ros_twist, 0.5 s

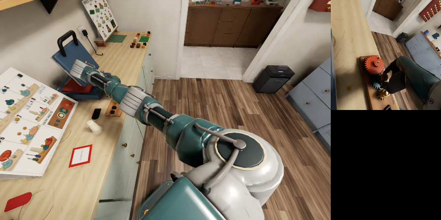R 706 -177 69, -1 0 -100, -3 -100 0, 11, tips 16 29 124, 16 65 127, 7 45 63, -11 43 56, -22 42 51. Base. Camera 110 -51 573, 45 -40 -80, -66 -75 0

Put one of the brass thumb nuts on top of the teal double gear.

twist: {linear: {x: -0.002, y: -0.003, z: 0.002}, angular: {x: 0.01, y: -0.01, z: 1.24}}
gripper: {position: 0.019}
thumb: {thumb_x: -0.002, thumb_y: -0.010, thumb_z: 0.000}
index: {index_x: -0.003, index_y: 0.017, index_z: -0.004}
middle: {middle_x: 0.000, middle_y: -0.002, middle_z: 0.012}
ring: {ring_x: 0.000, ring_y: -0.003, ring_z: 0.006}
little: {little_x: 0.001, little_y: -0.004, little_z: 0.010}
cmd_vel: {linear: {x: 0.000, y: 0.000}, angular: {z: 0.000}}
